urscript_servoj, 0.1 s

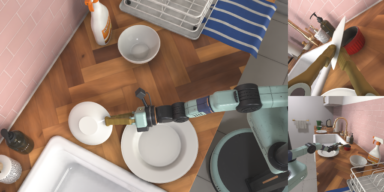R joints -76 75 45 1 -24 -123, 211 612 986, 24 96 -12, 50 -23 -83, 2. Torso joints 704. Camera -141 561 1992, 36 -7 -93, -30 -95 -5
servoj([-1.3301, 1.3173, 0.7929, 0.0102, -0.4234, -2.1524])
rq_move(250)
set_torso([0.704])

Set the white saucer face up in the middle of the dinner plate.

servoj([-1.3056, 1.1924, 0.9713, 0.0630, -0.4204, -2.1549])
rq_move(255)
